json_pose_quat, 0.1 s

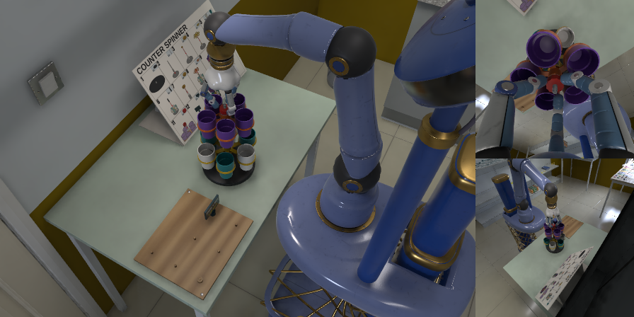R 453 -29 271, 1 0 -100, -93 -36 -1, 30, tips 0 -23 146, 21 7 145, -17 17 146. Base. Camera -34 688 1156, 32 -52 -79, -86 -50 -2
{"arm": {"position": [0.453, -0.029, 0.271], "rotation": [0.001, -0.824, 0.566, -0.003], "gripper": 0.030, "thumb": [0.000, -0.023, 0.146], "index": [0.021, 0.007, 0.145], "middle": [-0.017, 0.017, 0.146]}, "base": [0.000, 0.000, 0.000]}

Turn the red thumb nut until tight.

{"arm": {"position": [0.451, -0.021, 0.296], "rotation": [0.001, -0.843, 0.537, -0.003], "gripper": 0.047, "thumb": [0.000, -0.030, 0.147], "index": [0.028, 0.017, 0.146], "middle": [-0.025, 0.018, 0.147]}}
